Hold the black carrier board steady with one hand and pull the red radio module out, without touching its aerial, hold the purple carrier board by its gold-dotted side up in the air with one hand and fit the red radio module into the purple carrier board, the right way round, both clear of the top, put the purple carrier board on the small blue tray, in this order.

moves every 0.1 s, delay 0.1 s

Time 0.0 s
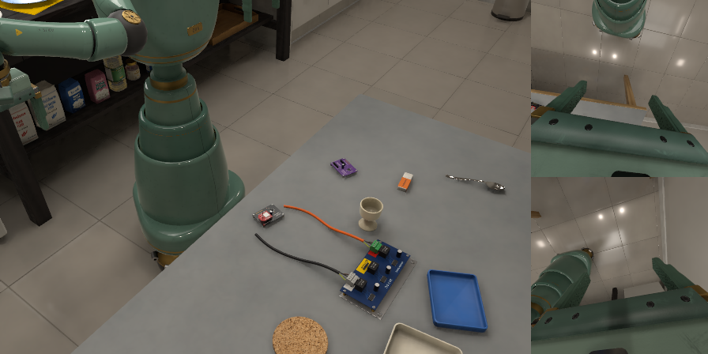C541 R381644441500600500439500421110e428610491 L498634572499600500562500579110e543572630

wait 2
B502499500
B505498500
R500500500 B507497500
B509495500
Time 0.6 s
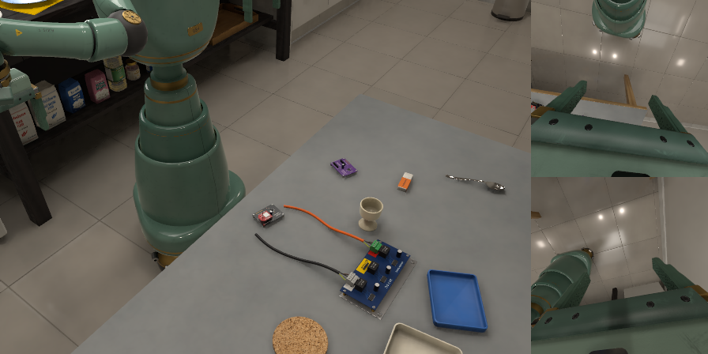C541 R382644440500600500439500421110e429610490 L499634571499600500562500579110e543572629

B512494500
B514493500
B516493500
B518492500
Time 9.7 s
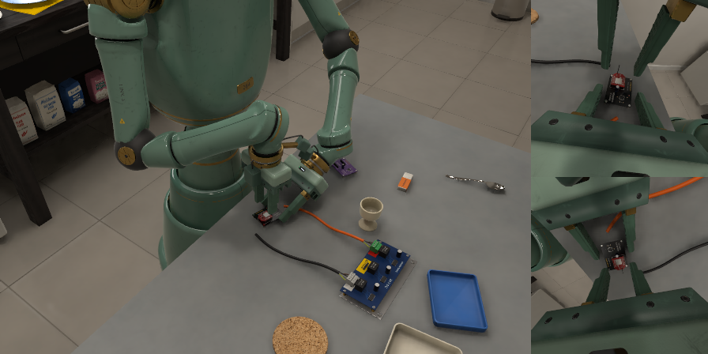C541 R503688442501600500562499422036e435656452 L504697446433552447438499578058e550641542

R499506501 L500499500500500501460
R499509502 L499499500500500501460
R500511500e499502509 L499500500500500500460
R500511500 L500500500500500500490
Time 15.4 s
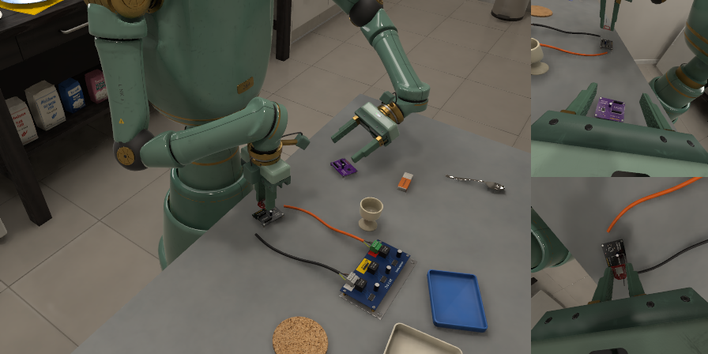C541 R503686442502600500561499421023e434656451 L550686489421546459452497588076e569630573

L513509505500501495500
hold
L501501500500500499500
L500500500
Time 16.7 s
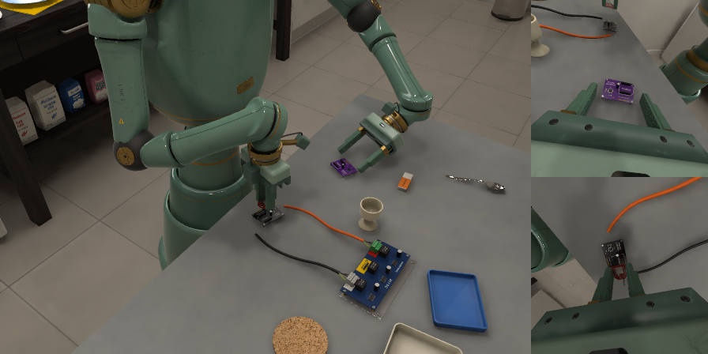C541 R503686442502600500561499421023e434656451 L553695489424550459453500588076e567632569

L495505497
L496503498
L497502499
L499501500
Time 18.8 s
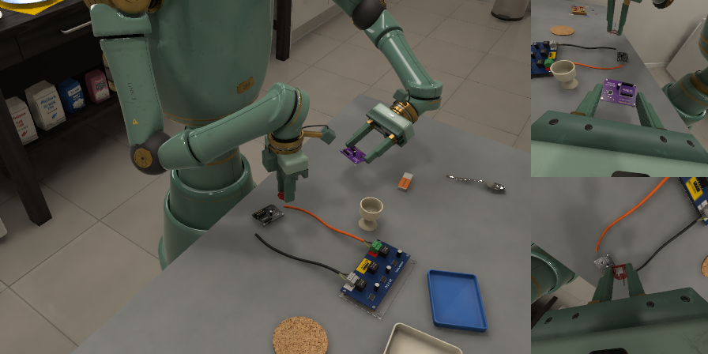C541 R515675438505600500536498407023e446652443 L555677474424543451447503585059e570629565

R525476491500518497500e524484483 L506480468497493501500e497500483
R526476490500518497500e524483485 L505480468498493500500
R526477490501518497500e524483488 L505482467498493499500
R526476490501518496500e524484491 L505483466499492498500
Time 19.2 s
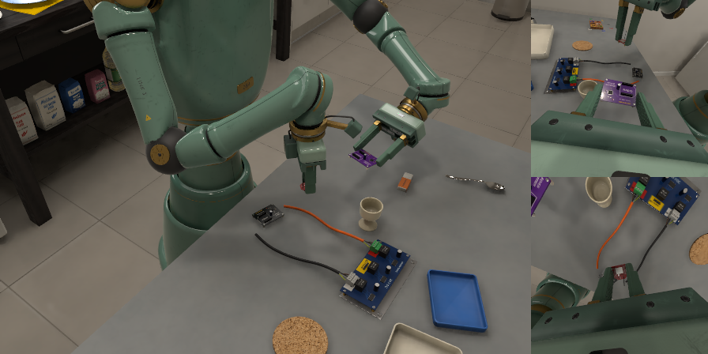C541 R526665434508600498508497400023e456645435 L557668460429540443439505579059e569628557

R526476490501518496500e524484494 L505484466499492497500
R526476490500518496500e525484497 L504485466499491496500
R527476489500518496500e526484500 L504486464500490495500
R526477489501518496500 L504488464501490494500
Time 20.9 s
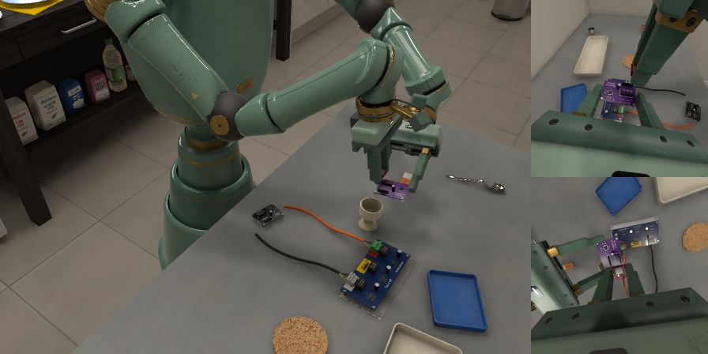C541 R556647422518598494446504416023e485630443 L562656422462553424418519554059e567617534

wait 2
R499498500
hold
R500499501
R500500501
hold
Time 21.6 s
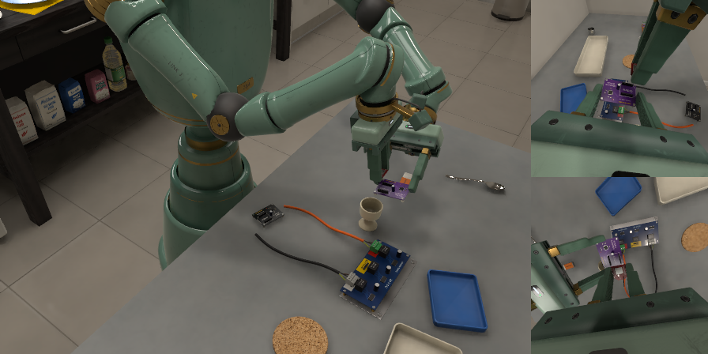C541 R556647422518598494446504416023e485629442 L562656422462553424418519554059e567617534

R501501501
R502503501
R504506501
R506508502
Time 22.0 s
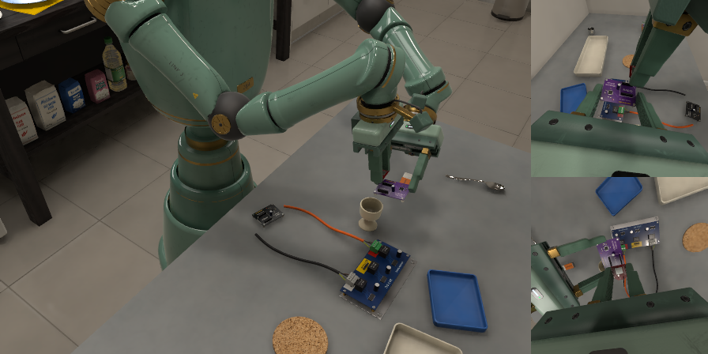C541 R557648422518598494446504416023e486630443 L562656422462553424418519554059e567617534

R506509502
R505509502
R503507501
R501505501
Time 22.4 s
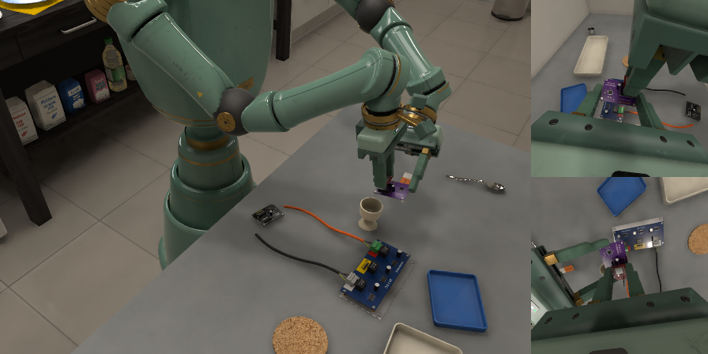C541 R559652423518598494446504416023e488630448 L562656422462553424418519554059e567617534

R500503500
R500501500499500500500
hold
hold
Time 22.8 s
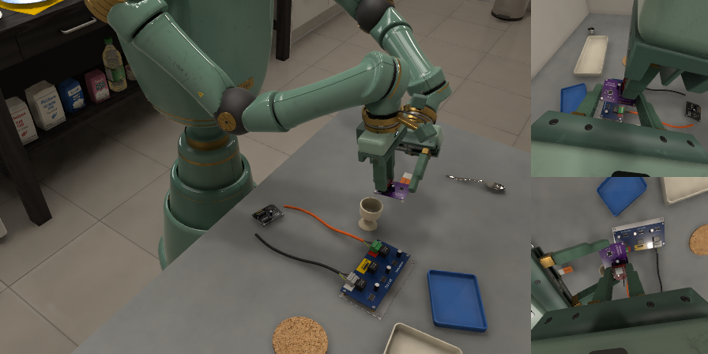C541 R559653423518598493446504416023e488631449 L562656422462553424418519554059e567617534

hold
R500500500
R500501499
hold
R500501500
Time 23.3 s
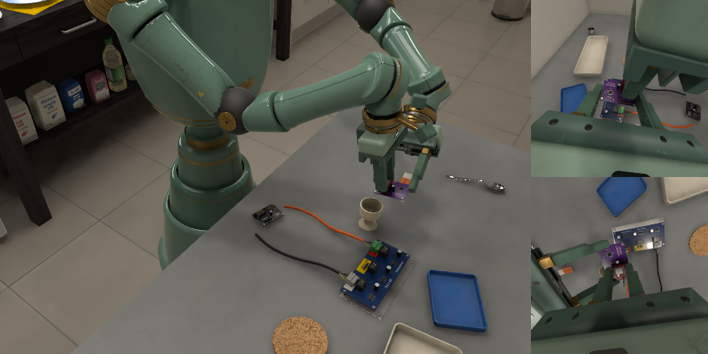C541 R560654423518598493446504416023e488631449 L562656422462553424418519554059e567617534

hold
R499502500
hold
hold
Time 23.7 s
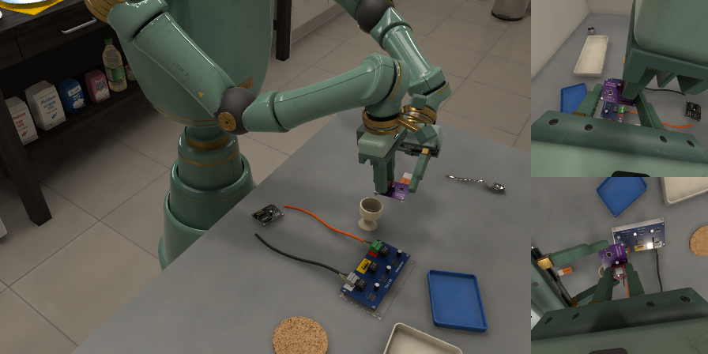C541 R560654423518598493446504416023e488631450 L562656422462553424418519554059e567617534

R500500501
hold
hold
R500501500501499500500 L499498500
hold
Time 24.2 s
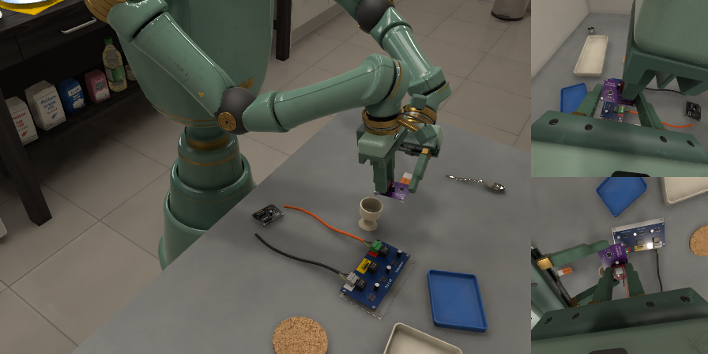C541 R560654423518598493446504416023e488631450 L562656422462553424418519554059e567617534

R500501500501500499500 L499497500500500500500
R500502501
L498497501
R500503500 L498496500
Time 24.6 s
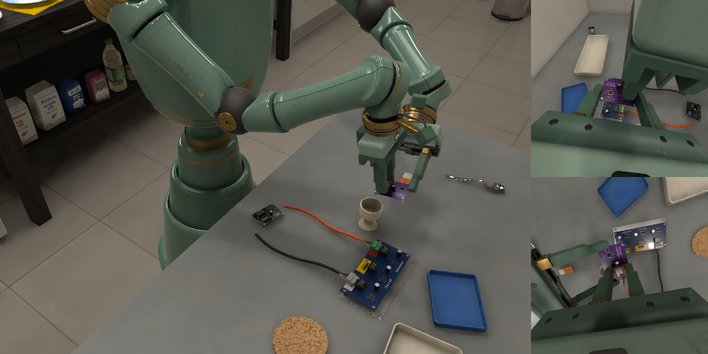C541 R560654423519598494447505416023e488631450 L562656422463554424418519554059e567616534

R500503500501500499500
R500504500 L498495500
hold
hold
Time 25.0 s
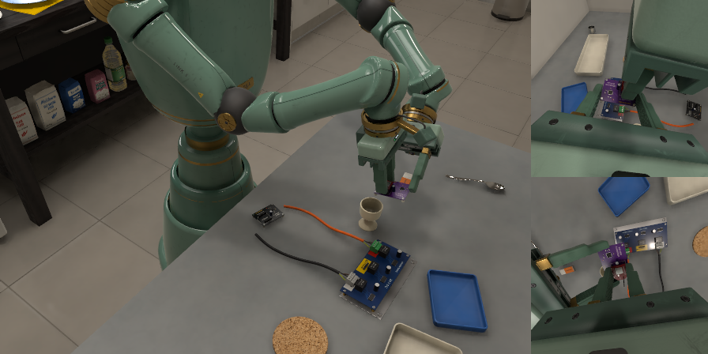C541 R560655423520598495447507416023e488631450 L562656422463554424418520554059e568616534

R499503500 L498496500
R499502500499500501500 L498497500
R499501500 L499499500
R499500501499500501510
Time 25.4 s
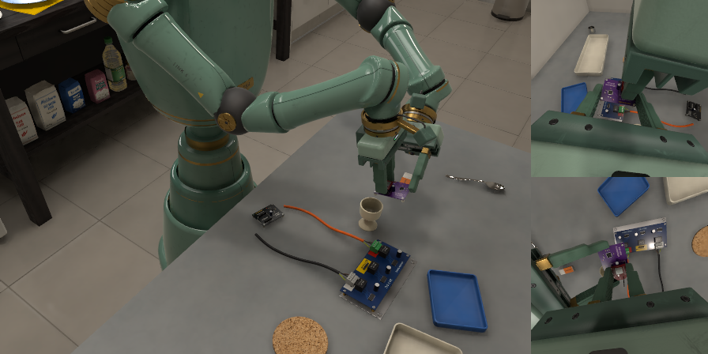C541 R560654423519598494447506416023e488631450 L562656422463554424418520554059e568616534

R499500501499500500509
Re498500497
R500499500 L500501501
hold
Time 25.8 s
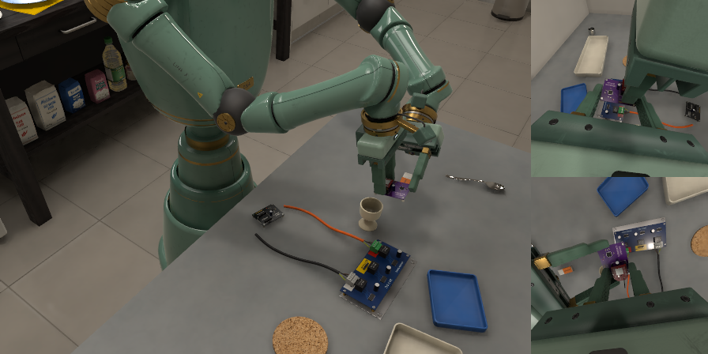C541 R560655423519598493447505416032e488631450 L562656422462553424418519554059e567616534

R500498500
hold
R500497500
hold
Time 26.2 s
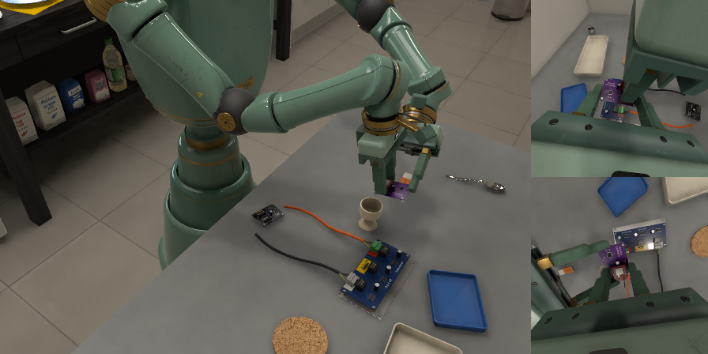C541 R560654423519598494447505416032e488631449 L562656422462553424418519554059e567616534

R499498500
R499499500
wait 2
R500498500
R500498500501500500500
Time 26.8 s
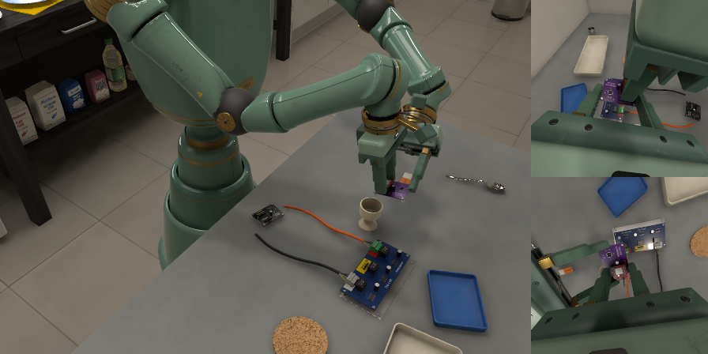C541 R560654423519598494447505416032e488631449 L562656422462553424418519554059e567616534

R499498500
R499498501
hold
hold
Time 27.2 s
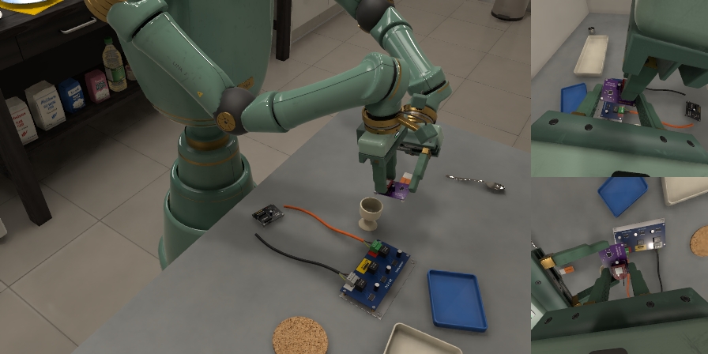C541 R560653423519598494447505416032e488630448 L562656422462553424418519554059e567616534

hold
R499500500500500500468
hold
hold
R500499500
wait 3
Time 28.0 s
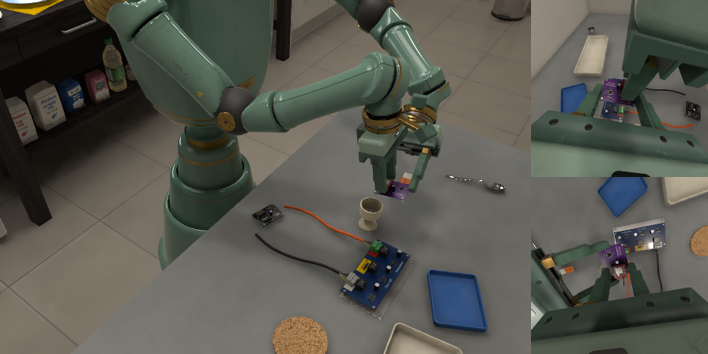C541 R560653423519598495447506416023e488630448 L562656422462553424418519554059e567616534

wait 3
L499499500
R500501501 L499498500
R500502501501500499500 L499497500
R500502501
R500502501 L498496500
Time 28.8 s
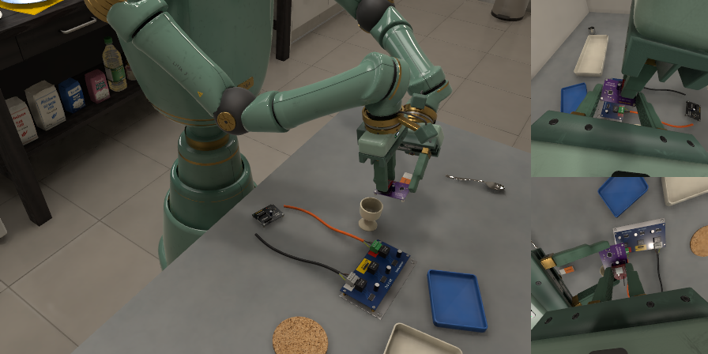C541 R560653423519598495447506416023e488630449 L562656422463553424418519554059e567616534

R500503501
L498495500
R500504501501500500500 L498494500
R500505500
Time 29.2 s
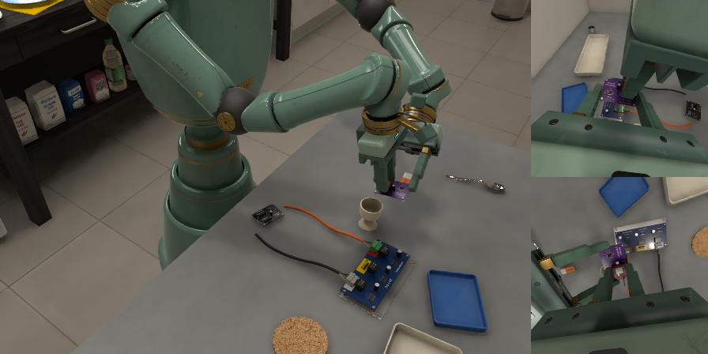C541 R560653423520598495447507416023e488631449 L562656422463554424418520554059e568616534

R500506500 L497493500
L497492500
R500506500501500500500
L497492500
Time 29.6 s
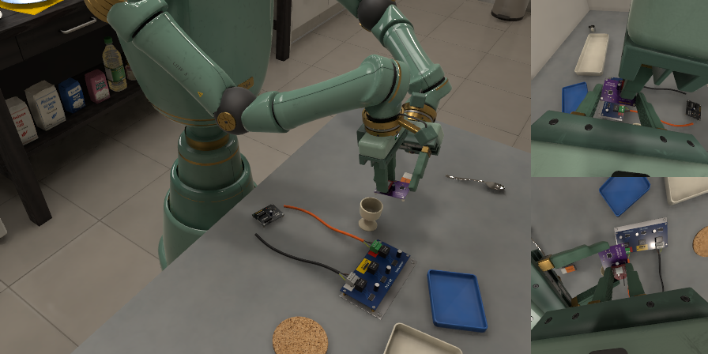C541 R560654423520598496447507416023e488630449 L562656422464555425418520554059e568615534

hold
hold
R500504500499500500500 L497494500
R499503500498500501500 L498495500
R499502500 L498497500
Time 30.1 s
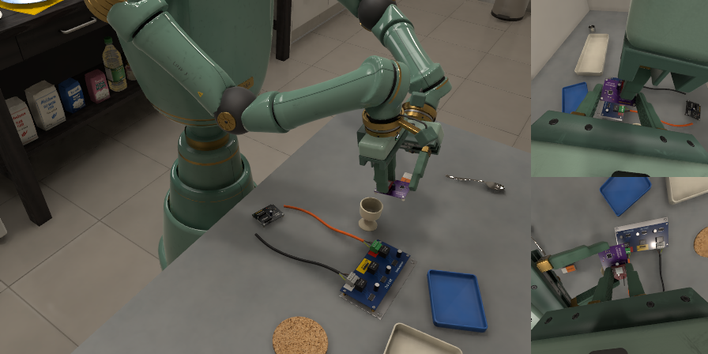C541 R560654423520598497447508415023e488630449 L562655422464555424418520554059e568615534

R499501500498501501500 L498498500
R499500500 L499499500
R499499501498500501500 L499500500
R499499501499500501500 L500501500
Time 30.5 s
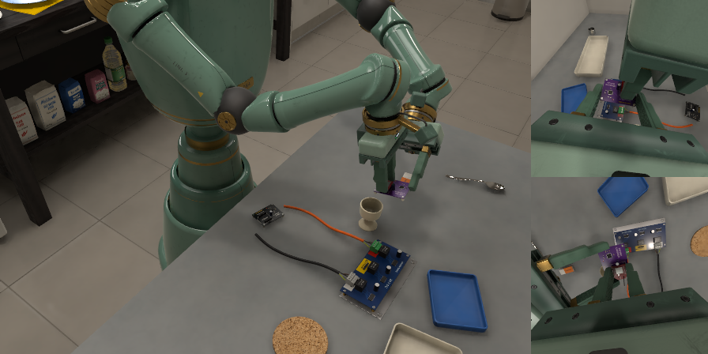C541 R560654423519598494446505416023e488630449 L562655422462553424418519554059e568616534

hold
R500499501
hold
R500499501500500500513
hold
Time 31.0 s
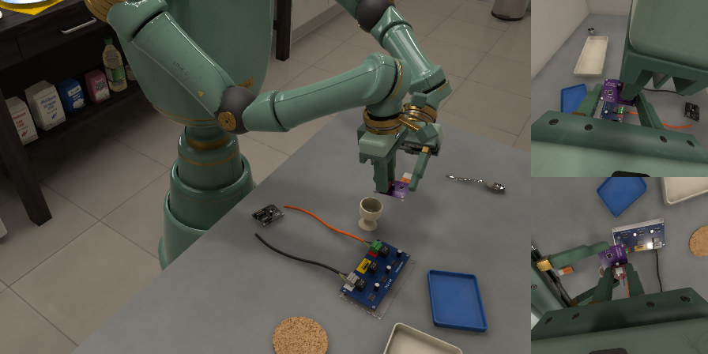C541 R560654422518598493446504416023e488630449 L562655422462553424418519554059e567616534

hold
hold
R499499500
R499496500 L500501501
